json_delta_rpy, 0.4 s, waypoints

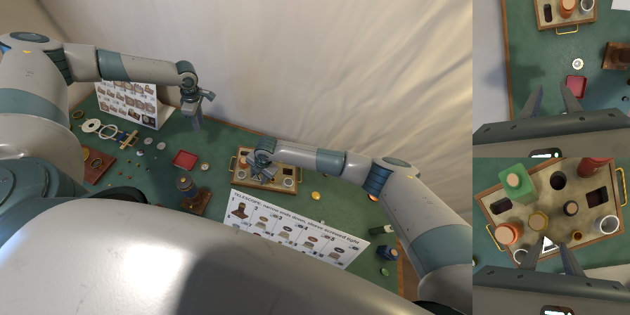R 456 39 47, 0 1 -100, -35 -94 0, 47. L 557 360 177, 0 0 -100, -99 -17 0, 45. Base. Camera 119 25 812, 46 17 -87, 34 -94 0

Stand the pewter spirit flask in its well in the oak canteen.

{"right": {"position": {"x": -0.5, "y": -2.9, "z": 24.3}, "rotation": {"roll": -0.1, "pitch": 0.1, "yaw": -0.5}}, "left": {"position": {"x": 0.0, "y": -0.1, "z": 0.0}, "rotation": {"roll": 0.1, "pitch": 0.0, "yaw": 0.0}}, "base": {"forward": 0.0, "left": 0.1, "turn_left": 0.0}}
